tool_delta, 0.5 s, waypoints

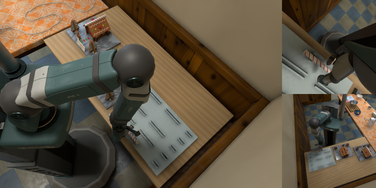R 7 951 264, 47 80 38, -62 60 -50, 22, tips 16 11 124, 19 51 108, 6 43 75. Base. Camera 998, 7 89 45, 100 -8 0

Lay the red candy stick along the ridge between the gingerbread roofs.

R500510520500499499499t500501500i500500500m500500500 B500500500
